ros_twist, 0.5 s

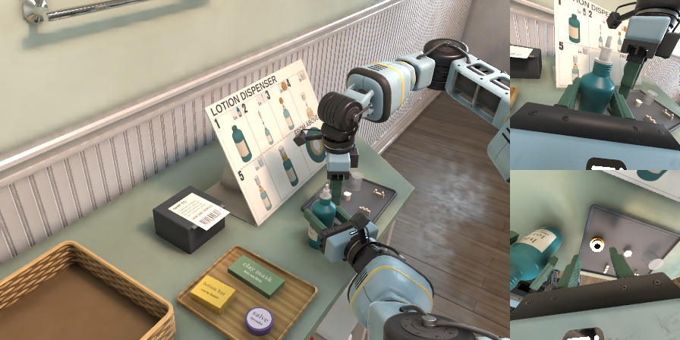R 436 -362 75, -8 0 -100, 1 -100 0, 52. L 473 -274 83, 57 -82 1, -82 -57 1, 50. Base. Camera 546 466 664, 8 -83 -55, -99 -11 2

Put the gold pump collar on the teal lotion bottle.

right_twist: {linear: {x: 0.001, y: -0.010, z: -0.016}, angular: {x: 0.00, y: -0.11, z: 0.29}}
right_gripper: {position: 0.052}
left_twist: {linear: {x: 0.000, y: 0.000, z: 0.000}, angular: {x: 0.00, y: 0.00, z: 0.00}}
left_gripper: {position: 0.041}
cmd_vel: {linear: {x: 0.000, y: 0.000}, angular: {z: 0.000}}
